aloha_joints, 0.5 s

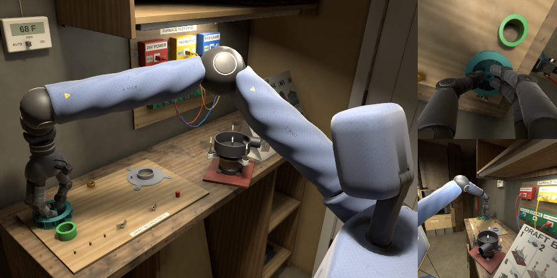R joints 131 -12 -125 67 -65 53 62, 821 233 44, 0 0 -100, -26 97 0, 8, tips 0 -16 176, 15 14 178, -15 16 178. Torso joints 359. Base. Camera -30 583 654, 58 -70 -42, -76 -65 4
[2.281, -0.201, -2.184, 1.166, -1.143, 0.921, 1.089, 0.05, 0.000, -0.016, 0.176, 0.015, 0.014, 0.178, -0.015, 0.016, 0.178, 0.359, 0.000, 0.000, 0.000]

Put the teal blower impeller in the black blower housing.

[2.326, -0.099, -2.145, 1.312, -1.140, 0.877, 1.073, 0.00, 0.000, -0.006, 0.172, 0.015, 0.007, 0.175, -0.015, 0.007, 0.175, 0.359, 0.000, 0.000, 0.000]
